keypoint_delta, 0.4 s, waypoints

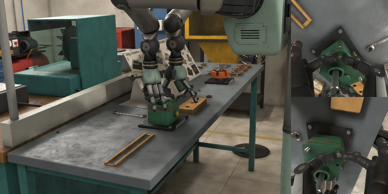R 115 415 1563, -1 100 1, 97 1 -23, 11, tips 0 -16 129, 23 85 142, 0 12 130, -23 85 142. L 7 415 1504, -1 100 0, -39 -1 92, 11, tips 0 16 129, 23 -86 141, 0 -12 130, -23 -86 142. Base. Camera 511, -1 25 97, 100 4 0

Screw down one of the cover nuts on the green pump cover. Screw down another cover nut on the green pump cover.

R500500500495500502504500500t500499500i500509494m500502500r500509494 L500500501499501503502501495t500502500i500488491m500498500r500487491 B500500500
